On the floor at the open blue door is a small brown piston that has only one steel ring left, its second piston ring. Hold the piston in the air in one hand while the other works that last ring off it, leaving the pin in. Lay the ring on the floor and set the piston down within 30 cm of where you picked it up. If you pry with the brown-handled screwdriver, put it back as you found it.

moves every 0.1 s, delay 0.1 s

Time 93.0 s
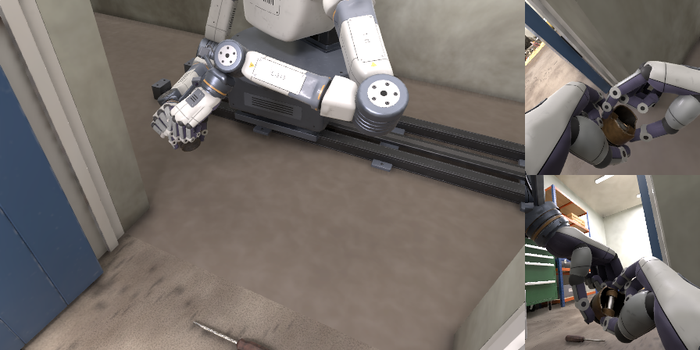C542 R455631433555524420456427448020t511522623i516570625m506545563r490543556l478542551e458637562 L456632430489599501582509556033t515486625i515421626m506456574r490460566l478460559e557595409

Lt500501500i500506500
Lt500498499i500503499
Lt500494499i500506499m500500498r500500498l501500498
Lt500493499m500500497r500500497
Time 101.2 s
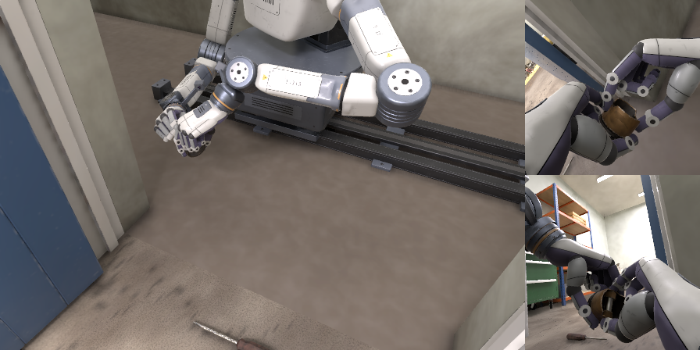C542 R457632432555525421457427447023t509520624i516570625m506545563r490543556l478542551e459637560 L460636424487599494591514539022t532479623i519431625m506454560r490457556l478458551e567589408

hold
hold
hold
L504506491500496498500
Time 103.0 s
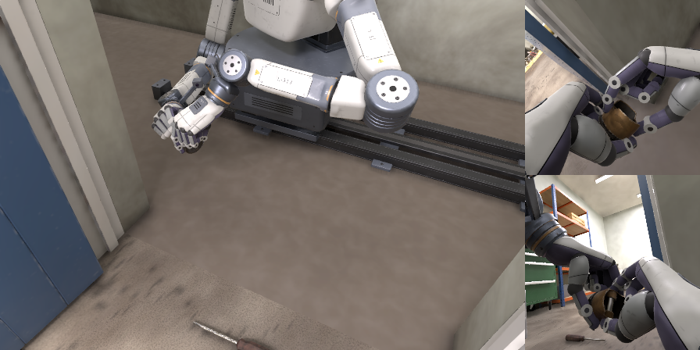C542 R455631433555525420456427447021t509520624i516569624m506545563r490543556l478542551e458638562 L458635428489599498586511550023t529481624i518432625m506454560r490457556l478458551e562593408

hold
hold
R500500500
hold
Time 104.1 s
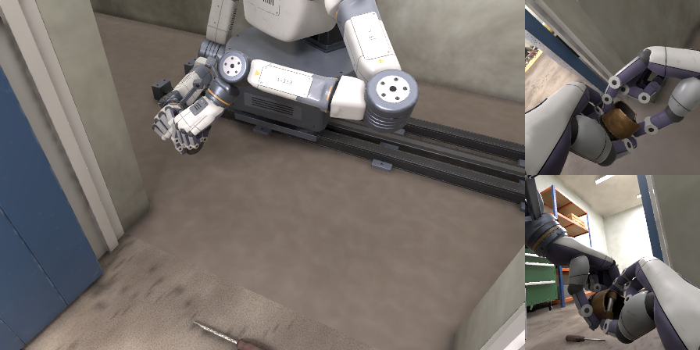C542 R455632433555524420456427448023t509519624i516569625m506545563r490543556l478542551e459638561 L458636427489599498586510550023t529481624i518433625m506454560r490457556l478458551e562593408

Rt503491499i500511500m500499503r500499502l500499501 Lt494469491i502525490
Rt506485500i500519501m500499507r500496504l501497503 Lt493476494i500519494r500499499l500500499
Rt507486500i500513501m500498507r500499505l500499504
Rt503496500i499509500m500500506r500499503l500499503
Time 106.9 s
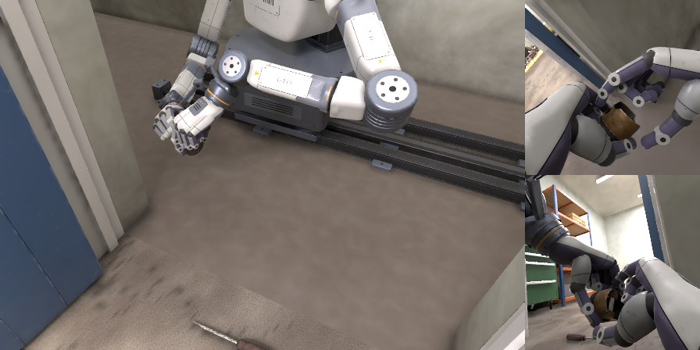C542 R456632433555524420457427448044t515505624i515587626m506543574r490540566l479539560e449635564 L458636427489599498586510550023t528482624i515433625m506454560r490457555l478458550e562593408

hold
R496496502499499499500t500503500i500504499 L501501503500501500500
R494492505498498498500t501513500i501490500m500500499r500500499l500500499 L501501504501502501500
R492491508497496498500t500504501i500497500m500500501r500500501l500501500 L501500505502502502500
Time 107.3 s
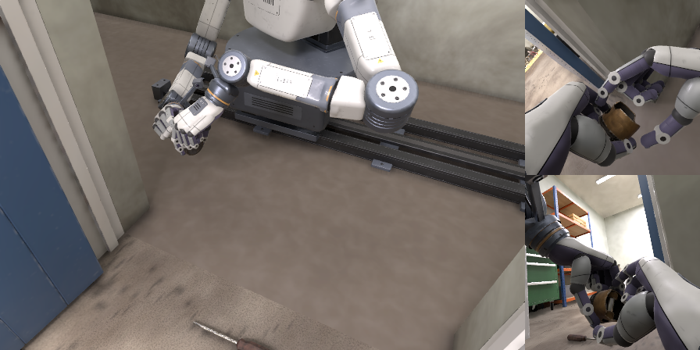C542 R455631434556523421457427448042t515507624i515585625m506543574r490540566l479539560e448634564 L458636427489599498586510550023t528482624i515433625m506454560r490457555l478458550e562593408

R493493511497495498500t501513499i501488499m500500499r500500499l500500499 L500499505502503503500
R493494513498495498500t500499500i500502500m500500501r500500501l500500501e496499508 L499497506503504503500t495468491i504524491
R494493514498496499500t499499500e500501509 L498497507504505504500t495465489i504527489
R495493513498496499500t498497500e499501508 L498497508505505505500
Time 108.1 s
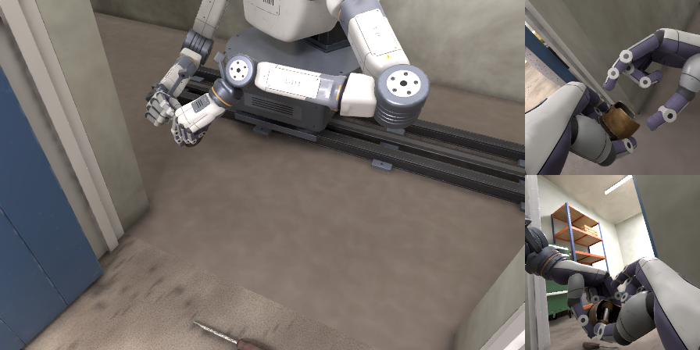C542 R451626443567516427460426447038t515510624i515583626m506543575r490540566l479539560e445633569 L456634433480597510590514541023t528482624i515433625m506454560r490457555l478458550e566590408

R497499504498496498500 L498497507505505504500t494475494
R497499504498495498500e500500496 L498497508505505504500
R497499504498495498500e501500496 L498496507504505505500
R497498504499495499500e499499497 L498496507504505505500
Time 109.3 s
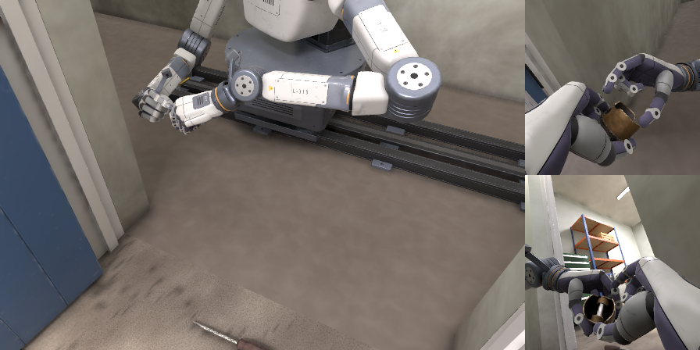C542 R447624449579507440464425444038t516510624i515583626m506543575r490540566l479539560e442632566 L453630443468589532594524525024t527482624i515433625m506454560r490457555l478458550e571587408

R498500501500498499500 L499499502502502501500
Rt499501500
L500499500t494473493i503519494
Lt495469491i504522492
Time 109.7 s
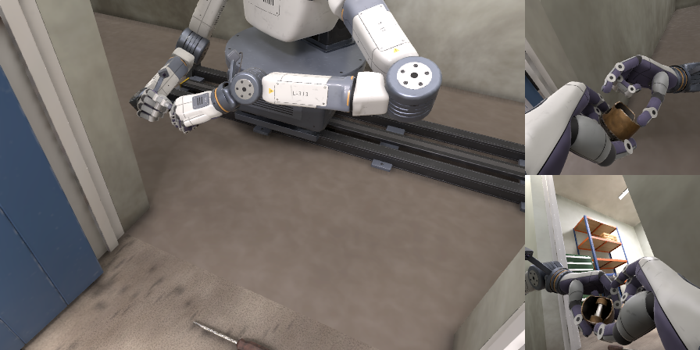C542 R447624450581506442465425443038t515510624i515583626m506543575r490540566l479539560e441631565 L453630444467588536594526523024t527482624i515433625m506454560r490457555l478458550e571586408

Rt501500500 Lt495466490i504526491
L500500500t495464489i504527490
R501500500
R502501500
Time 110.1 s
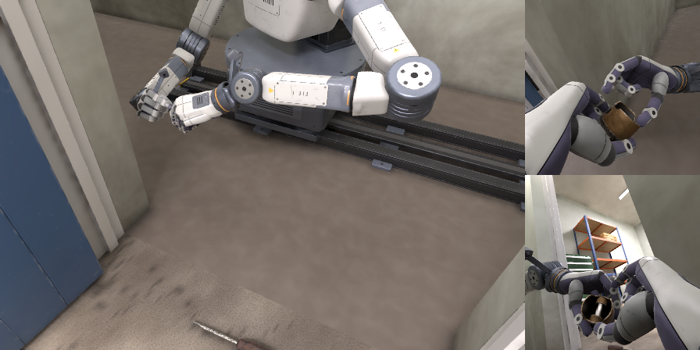C542 R447624450581506442465425443038t515510624i515583626m506543575r490540566l479539560e441631565 L453630444467588536594526523023t527482624i516433625m506454560r490457555l478458550e571586408

R503502499
R505502499
R505502499500501500500
R506502499
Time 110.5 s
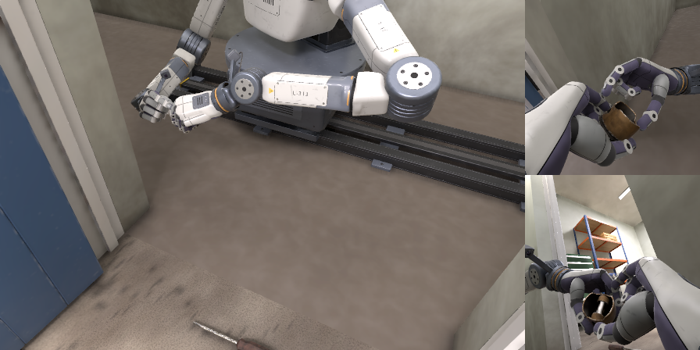C542 R448624450581506442465425443038t515510624i515583626m506543575r490540566l479539560e442631565 L453630444467588536594526524024t527482624i518433625m506454561r490457555l478458550e571586408

R506502498 Lt497464488i502527489
R506502497
R506502496
R505502496500500501500i499501500
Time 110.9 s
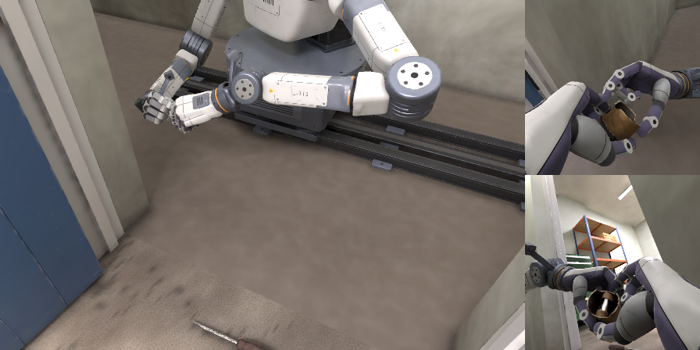C542 R450625449581506441464425444038t515510624i516583626m506543575r490540566l479539560e444632565 L453630444467587536594526524023t527482624i516433625m506454560r490457555l478458550e571586408

R504501497
R503500497
R503500497
R499500500500500500500 L500500500500500500500
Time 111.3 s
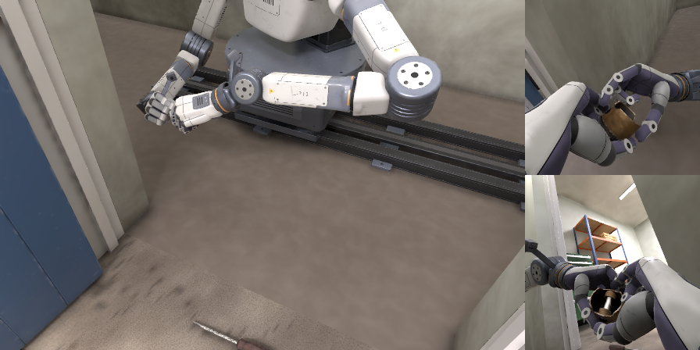C542 R452625448581506441465425444037t515510624i515582626m506543575r490540566l479539560e445633564 L453630444467587536594526524023t528482624i516433625m506454560r490457555l478458550e571586408

Ri499503500
hold
Ri499503499
hold
hold
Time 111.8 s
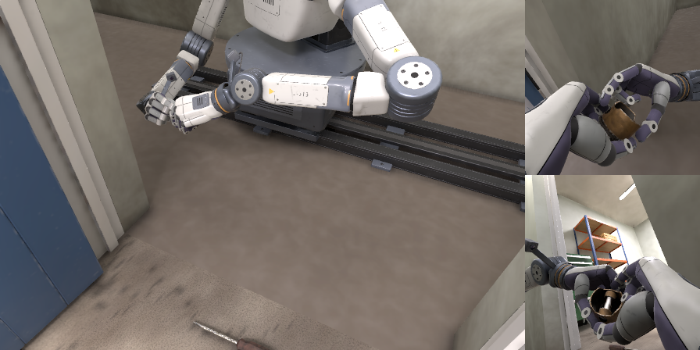C542 R452625448581506441465425444037t515510624i515582625m506543575r490540566l479539560e445633564 L453630444467587536594525524023t528481624i516433625m506454560r490457555l478458550e571586408

R501500499501499499500t500505500i500496500
R502501498i500495501
Ri500495501
R501500499t500504500i500495500
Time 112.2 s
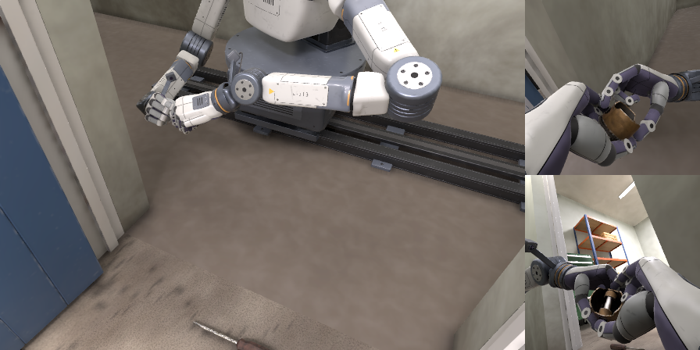C542 R452626448581506442465425444031t515514624i515578626m506543574r490540566l479539560e444633564 L453630444467587536594525524023t528482624i516433625m506454560r490457555l478458550e571586408

Ri500494500
Rt500504500i500494500
Rt500504500i500495500
Rt500504500i500499500
Rt501515497i502484496m500500499r500500499l500500499
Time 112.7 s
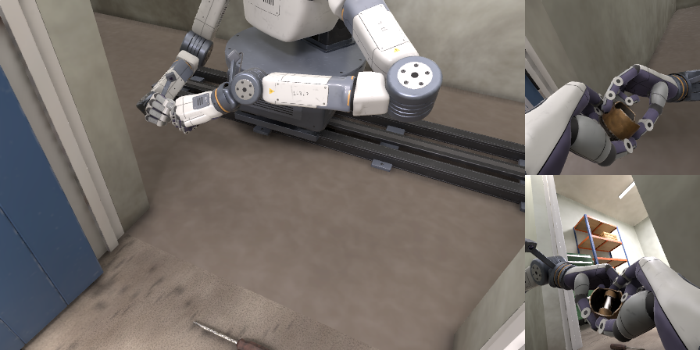C542 R452626448581506442465425443024t515519625i515572626m506543574r490540566l479539560e445633564 L453630444467587536594526524023t528482624i516433625m506454560r490457555l478458550e571586408

Rt502531491i504468489m500500497r500500497l501500497
Rt504543483i507458480m500500497
Rm500500497r500500497l501501497
Rt505543482i508458480m500500497r500500497l501500497
Rm500500497r500500497l500500498
Ri508457479m500500497r500500497l500500498
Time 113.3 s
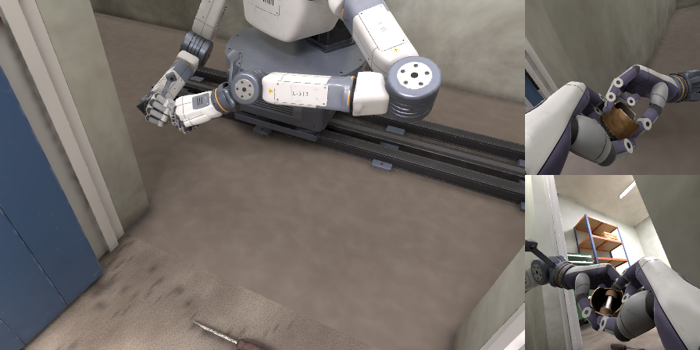C542 R452626448581506442465425443020t515522624i515570625m506543570r490540562l479540556e445633564 L453630444467587536594525524023t528481624i516433625m506454560r490457555l478458550e571586408

hold
Rm500500497r500501497l500501498
hold
hold
Rm500501498r499501498l500501498 L501499500t497482496i501514496m500500501
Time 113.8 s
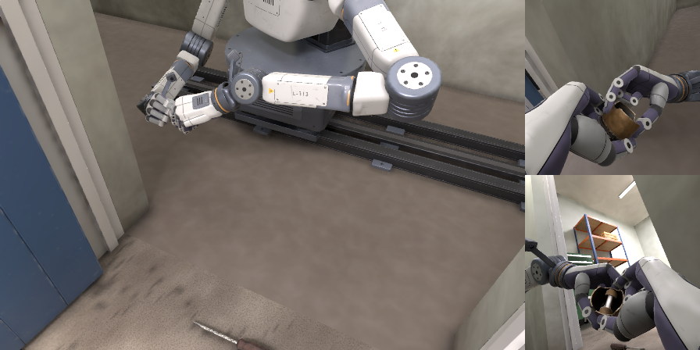C542 R452626448581506442465425443019t515522624i515570625m506543565r491541558l479540553e445633564 L453630444467587536594525524023t528481624i516433625m506454560r490457555l478458550e571586408

L501497499t499500500i500501500
L502496498t500502500i500498500
Rt504540483m500501499r500502499 L502496498t500504500i501496500
L502496498t496509500i501489500m500500502r500501502l500501501
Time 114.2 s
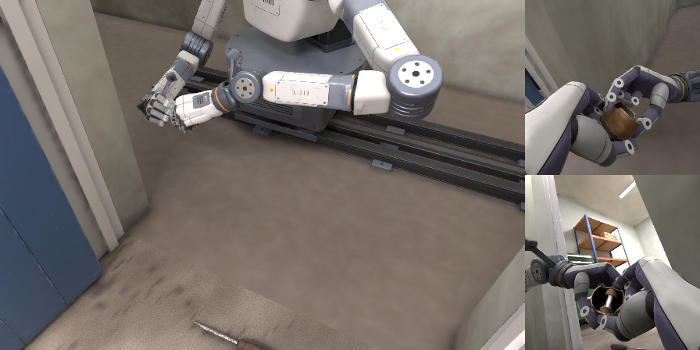C542 R452625448581506442465425444019t515523624i515571625m506544563r490542556l478541551e445633564 L454629443467587536594525524027t529484624i515429625m506454561r490457555l478458550e571585408

L501495498t490512500i500485500m500502507r500503504l501502505
L501496498t489506500i500486499m500501507r500501504l501501504
L501497499t492500500i500495500m500502508r500501507l501501506
L501498500499499498500t496497500i500501500m500501506r500501505
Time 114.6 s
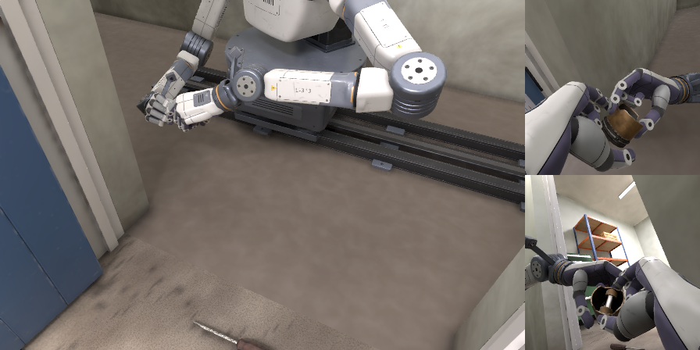C542 R452626448581506442465425443020t515523624i515571625m506545563r490543556l478541551e445633564 L454627442467587536594525524044t519494624i516413625m506455568r490458560l478460554e572584407

L500498501497497497500t498498500m500501505r500501504l501501504
L500499502496496495500i499501500r500500502l500500502
L500500503495495494500t499500500r500500502l500500501
L499499503494494493500
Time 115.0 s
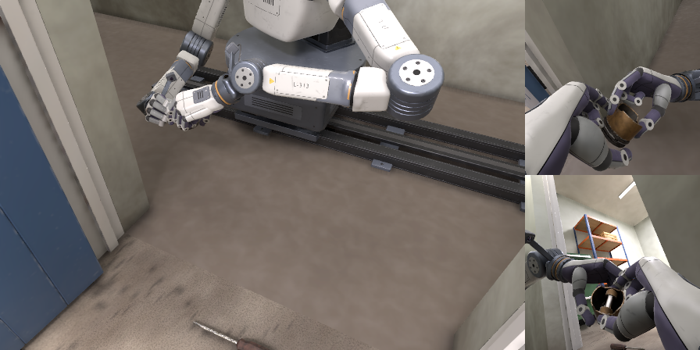C542 R452626448581506442465425443020t515523624i515571625m506545563r490543556l478541551e445633564 L454627443471590531594521527040t516491624i515415625m506457574r490459565l478461559e571585407

L498498503494493493500
L499498503494494493500
L499499503494494493500
L499500503495495494500
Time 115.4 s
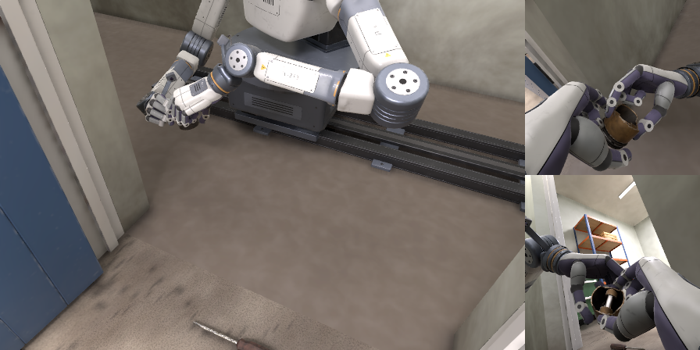C542 R452626448581506442465425443020t515523624i515571625m506545563r490543556l478541551e445633564 L454626444477595521593515534040t515491624i515415625m506457574r490460566l478460559e565589407

L499500503496496495500
L499501502497497497500
L499501502498498498500
hold
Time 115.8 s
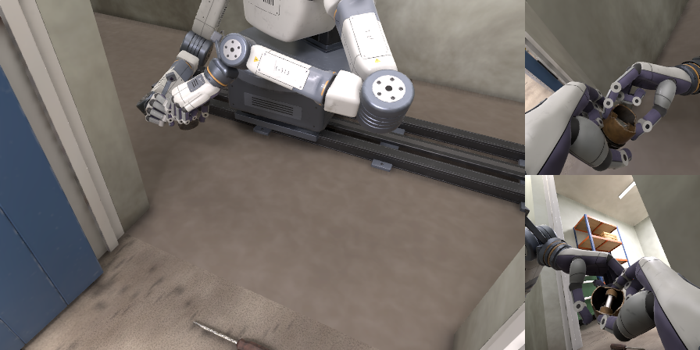C542 R452626448581506442465425443020t515523624i515571625m506545563r490543556l478541551e445633564 L454627444482597515592511539040t515491624i515415625m506457574r490460566l478460559e559593407

hold
hold
L500501500t499495500i500505500
L500501500501501500500
Lt500495500i500505500
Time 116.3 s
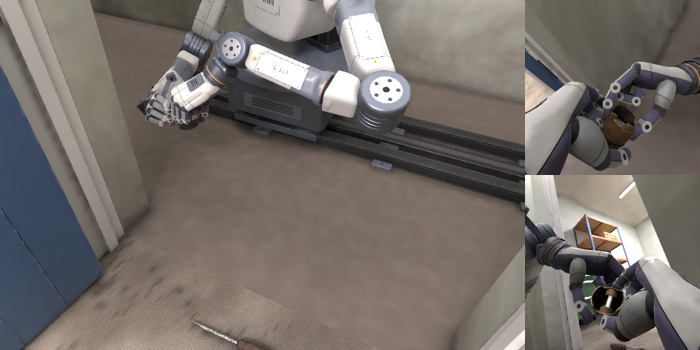C542 R452626448581506442465425443020t515523624i515571625m506545563r490543556l478541551e445633564 L454627445483597514592511539037t515489624i515418625m506457574r490460566l478460559e558593407

L499501500t500496500i500505500
L499502500501500501500i500505500
Lt500501500i500505500
Li500501500
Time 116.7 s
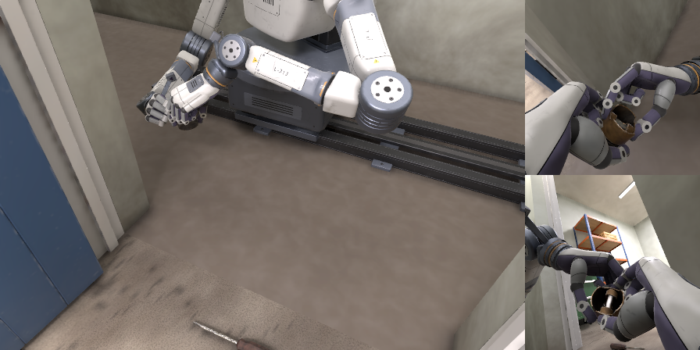C542 R452626448581506442465425443020t515523624i515571625m506545563r490543556l478541551e445633564 L454627445482597516592511538031t515486624i515423625m506457573r490460566l478460559e558593407

L500501500501500500500t501495500i501504500r500500499
L500502500t501492499i501507499m500500497r500500497l501500498
L499502500501501500500
Lt500492500i501508499m500500497r500500497l501500497
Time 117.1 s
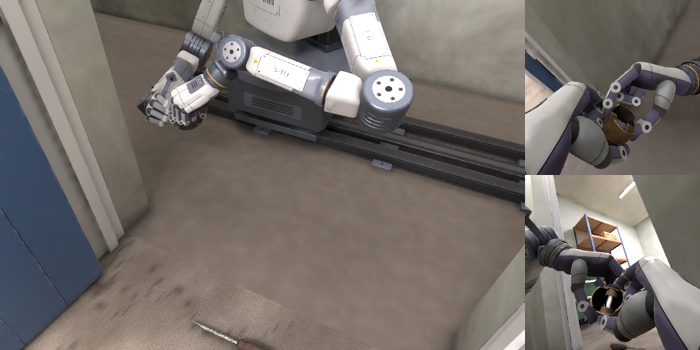C542 R452626448581506442465425443020t515523624i515571625m506545563r490543556l478541551e445633564 L454627444482597517592510538029t515485624i515425625m506457571r490460564l479460558e559593408

Lm500500497r500500497
Lm500500497l500500498
Li500507499m500500497r500500497l500500498
hold
L500501500t501482497i501517497m500499499r500499498l500499498
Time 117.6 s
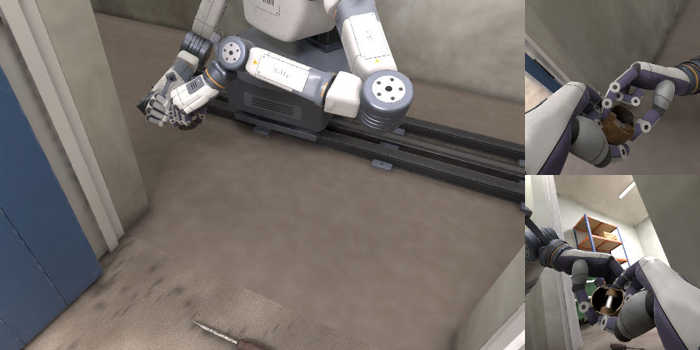C542 R452626448581506442465425443020t514523624i515571625m506545563r490543556l478541551e445633564 L453627445482597517592510537029t515484625i515425625m506457567r490460561l479460555e559593407

L500502501t503467491i504531490
L499503501t505456483i507542482m500499499r500499499
R500500500 L499504502m500499498r500499498l500499499
L499504502t504455483i507542482m500500498l500499498
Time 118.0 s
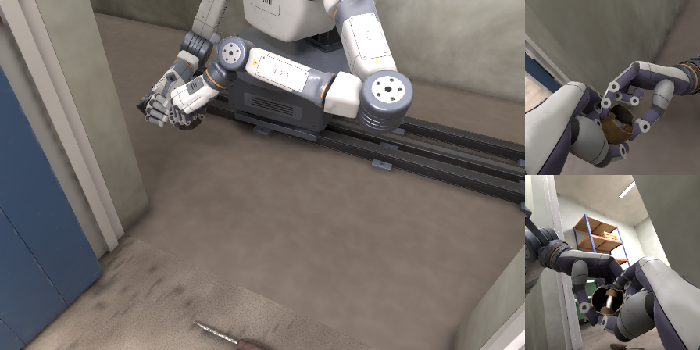C542 R452626448581506442465425443020t514523624i515571625m506545563r490543556l478541551e444633564 L453628445482597517592510537026t515482624i515427625m506455566r490459559l478459553e559593408

L499504502m500500498r500499498
L499504502t504456483i507542481
L499505502
L499505503
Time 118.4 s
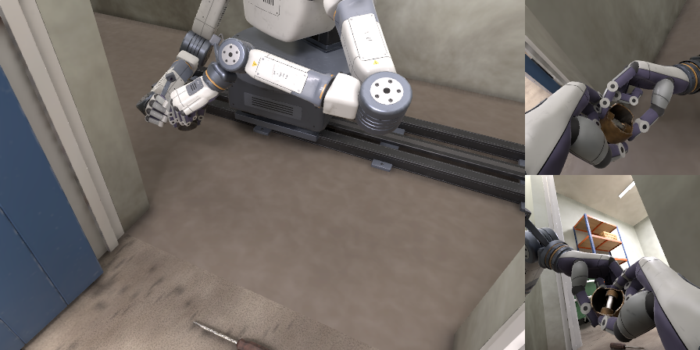C542 R452626448581506442465426443020t514522624i515570625m506545563r490543556l478541551e444633564 L453629445482597517592511537025t514481624i516427625m506455563r490458556l478458551e559594408

L499506503
hold
Rt507542483i508458480
hold
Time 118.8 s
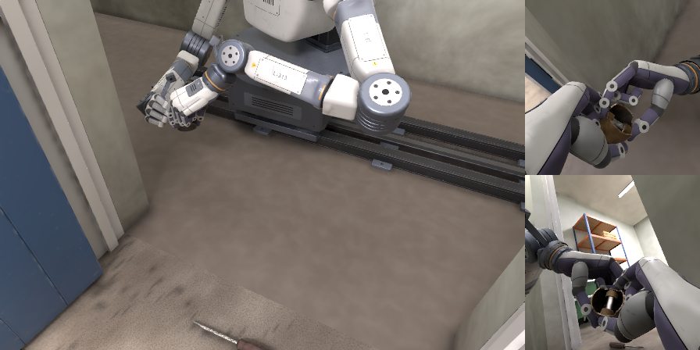C542 R452627448581506442465426443021t513522624i515570625m506545563r490543556l478541551e444633564 L453630445482597517592511538025t514481624i516428625m506454563r490458556l478458551e558594408

hold
L499506503t507456483i506542482r499499499
L499508504
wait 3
Rt508544482 L499508504
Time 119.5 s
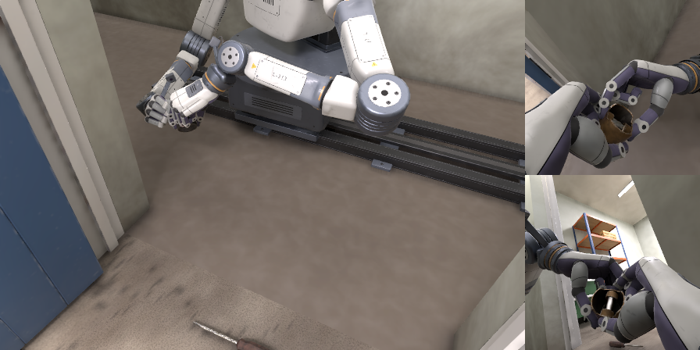C542 R451627448581507442465426443021t513521624i515569625m506545563r490543556l478541551e444633564 L452630446481597517592511537025t515481624i515428625m506454562r489457556l478458551e558595408

L498509505
hold
Rt507544482
hold
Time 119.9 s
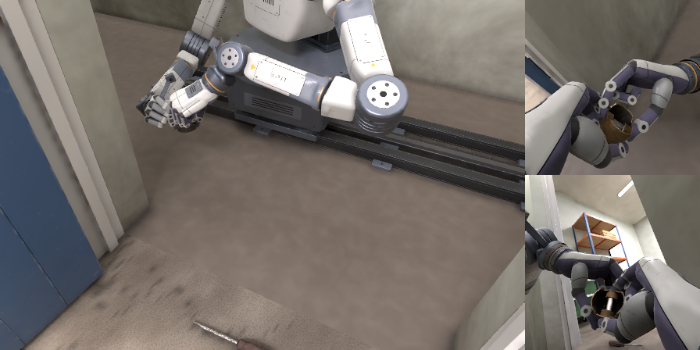C542 R451627448581507442465426443022t512519624i515567624m506545563r490543556l478541551e444633564 L452631446481597517592511537025t515482624i515428625m506454561r489457556l478458551e558596409

hold
L501507500500500500500
L502506497499501500500
L503506494499502500500
L503506493
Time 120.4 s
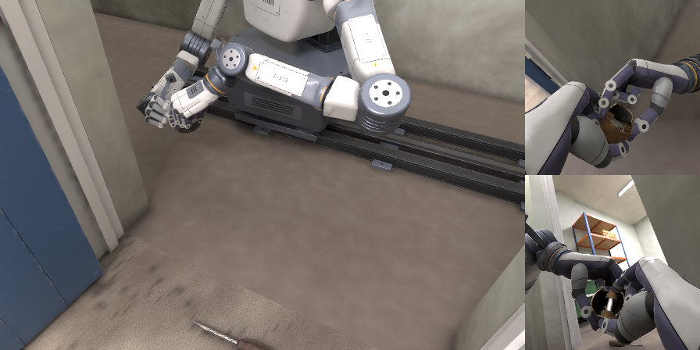C542 R451627448581507442465426443022t511519624i515567625m506545563r490543556l478541551e444633564 L452631445480597516592513536025t516482624i515428625m506454561r489457556l478458551e559595409

L503506494499500499500
hold
hold
hold
L501507495499500499500
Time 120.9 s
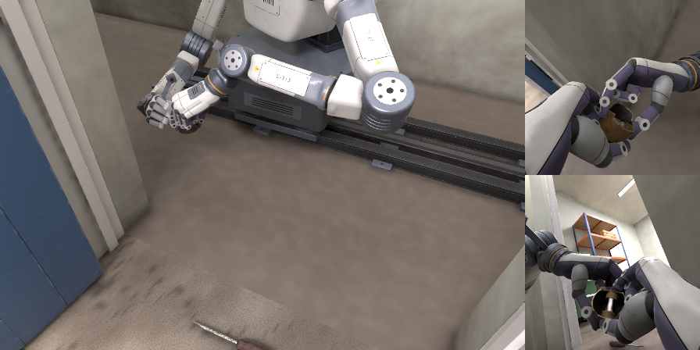C542 R452627447581507442465426443022t510520623i515567625m506545563r490543556l478541551e445633564 L453631444480597516593513535025t518481624i515428625m506454562r489457556l478458551e561594408

L502508493499501500500t501456483i507541482
Rt511545482 L502508492498502500500
Rt510544483 L503509491
L503509492499500499500
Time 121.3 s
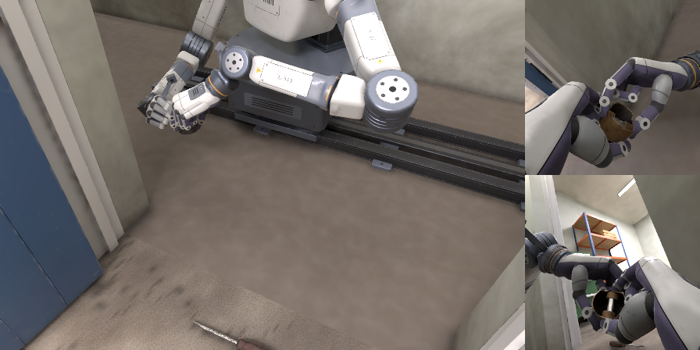C542 R452627447581507442465426443021t509520623i515568625m506545563r490543556l478541551e445633563 L453631444479597514594515531025t519481624i515428625m506454562r489457556l478458551e562593408

L502508493
hold
hold
L502509491499500498500
L503510490498502499500
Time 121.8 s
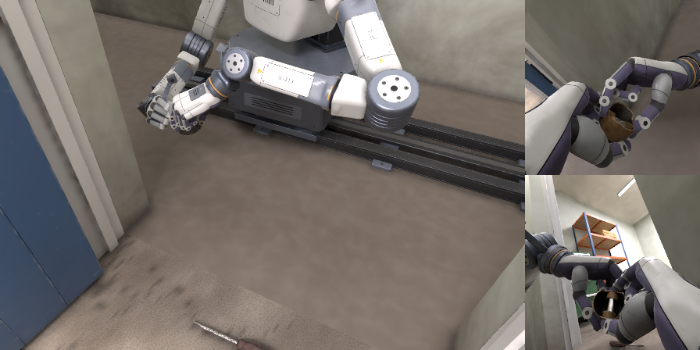C542 R452627447581507442465426442021t509520623i515568625m506545563r490543556l478541551e445633563 L454631443479597514594516531025t520481624i515428625m506454562r489457556l478458551e562593408

L503510490
hold
hold
L503510489497500498500
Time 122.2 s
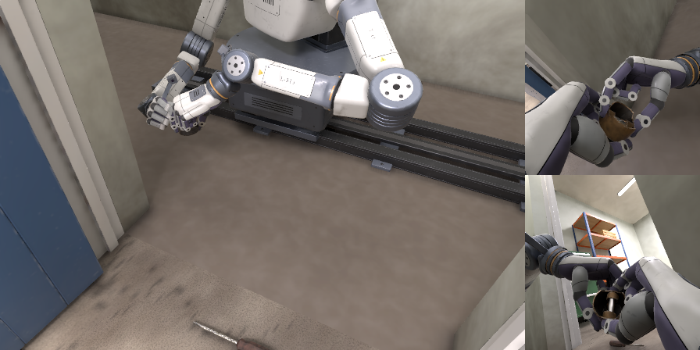C542 R453628447581507442465426442021t508520623i515568625m506545563r490543556l478541551e445633563 L454632443479597513595517528024t522481624i515428625m506454561r489457556l478458551e563592408

L504512487496502499500
hold
Lt497457483
hold
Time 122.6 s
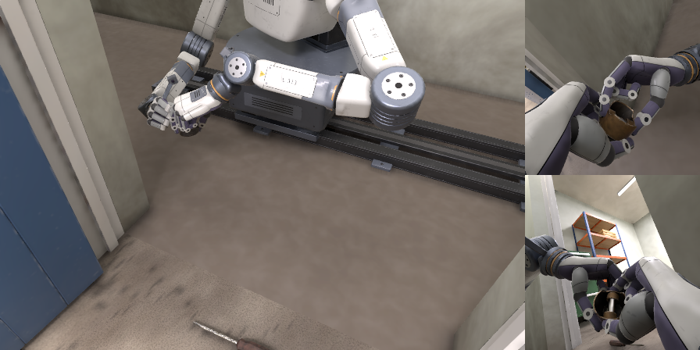C542 R453628446581507442465426442021t506520623i515568625m506545563r490543556l478541551e445633563 L454632442478597511595519524024t525480624i516428625m506454561r489457556l478458551e564591408

hold
L503511488498500498500
L504512486496501499500
L504512487497501499500
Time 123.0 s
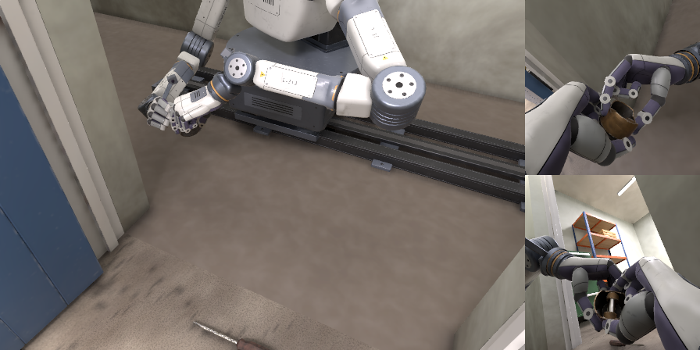C542 R453628446581507442465426442021t506520623i515568625m506545563r490543556l478541551e445633563 L454632441478597510595520522022t529479624i516430624m506454561r489457556l478458551e564591408

hold
hold
L504511487499498497500
L505512485
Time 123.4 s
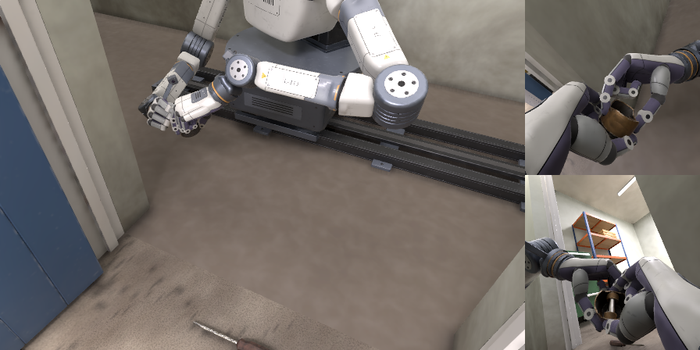C542 R453628446581507442465426442021t505520623i515568625m506545563r490543556l478541551e445633563 L454633441477597509596521520021t531478623i516430624m506454561r489457556l478458551e565590408

hold
hold
Lt488460484
hold
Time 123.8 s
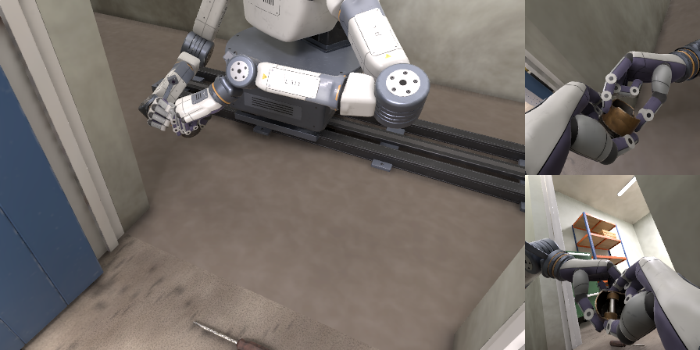C542 R453628446581507442465426443021t504520623i515568625m506545563r490543556l478541551e445633562 L455633440477597509596521521021t534478623i516431624m506454561r489457556l478458551e566590408

hold
L503508492
L502504496
L502501499
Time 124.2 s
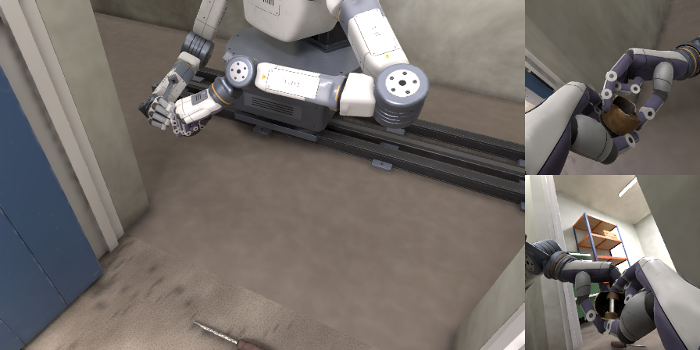C542 R454627446581506442465426443021t504521623i515568625m506545563r490543556l478541551e445633563 L455633440478597509596520521019t535477622i516432624m506454561r489457556l478458551e566590408

L502500501
L501499502
L501499503
Rt512544483 L501499502
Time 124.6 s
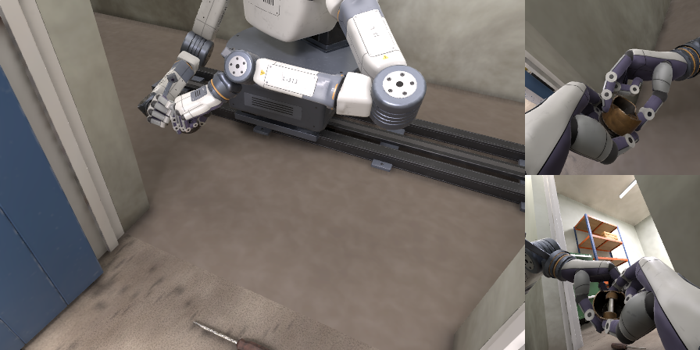C542 R453626447581506442465425443021t506520623i516567625m506545563r490543556l478541551e445633563 L455632441479597508596519522019t535477622i515432625m506454561r489457556l478458551e564590408

hold
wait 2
L500500500500500500500
hold
hold
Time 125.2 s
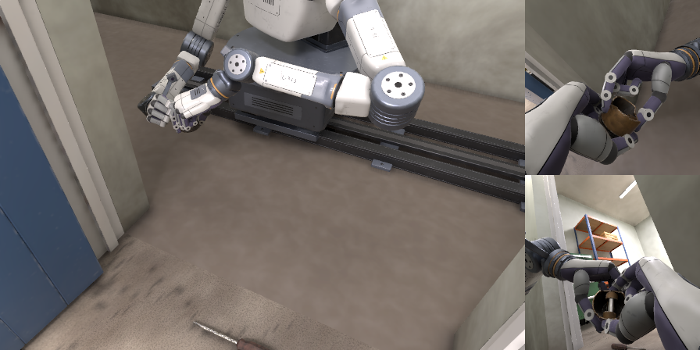C542 R453626447581506442465425443021t507520623i516567625m506545563r490543556l478541551e445633564 L454631442479597508596519522020t533477623i515431625m506454561r489457556l478458551e564591408

hold
Lt494464487i506535485m500501501
Lt495483496i503517495m500500501
Lt500501500i499500500
Lt499503500i499498500
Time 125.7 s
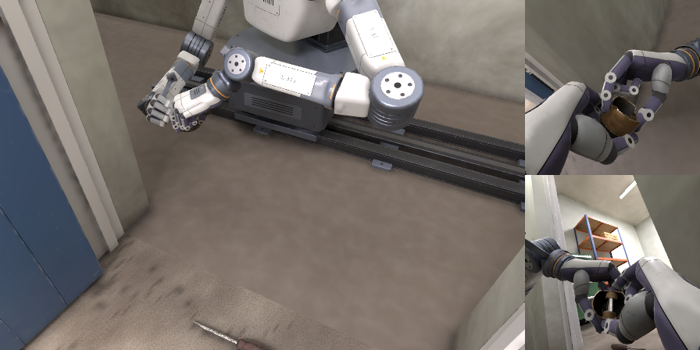C542 R453626448581506442465425444021t507520623i516567625m506545563r490543556l478541551e445633564 L454631442479597508596519522020t534477623i516431625m506453561r489457556l478458551e564591408

Rt509544483 Lt499504500i500496500
Lt493513501i501488500m500500502r500501502l500501501
Lt487518501i501482500m500502506r500502506l500501503
Lt485512501i501486500m500503511r500501505
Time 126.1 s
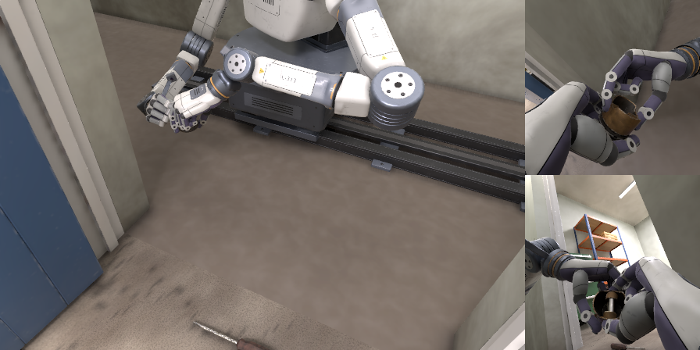C542 R452626448581506442465425443021t506520623i516567625m506545563r490543556l478541551e445633564 L454631441479597508596519522027t534481623i514426625m506453562r489457556l478458551e564591408

Lt489504501i500496500m500502509r500501503l501501505
Lt494499500m500502510r500500502
Lt497498500m500500509r500500502l500500503
Lm500499508r500500502l500500502
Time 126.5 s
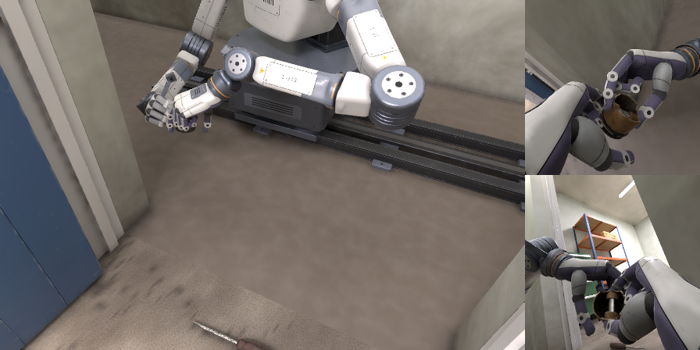C542 R452626448581506442465426443020t504521623i516567625m506545563r490543556l478541551e444633564 L455631441479597508596519522046t517495624i515412625m506457572r490459562l478460556e564590408

Lm499498506r500500502
Lt499500500m499499505r500500502
Lr500500502l501500501
Lm500499502
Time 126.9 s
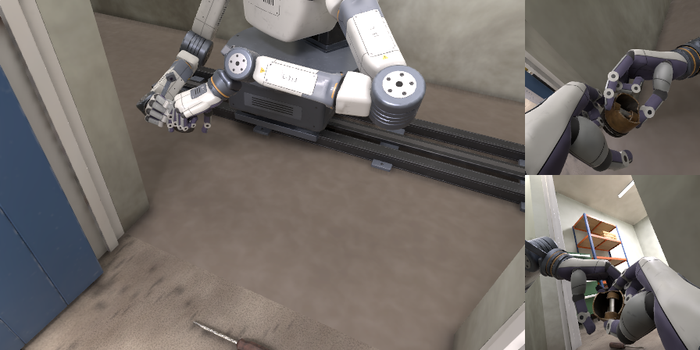C542 R452626448581506442465426443021t504521623i515567625m506545563r490543556l478541551e444633564 L455631441479597508596519522044t515494624i515413625m506457578r490459564l478460558e564590408

Lm500499501r500501501
L502502498m500499500l500501501
L505502494
L508499489
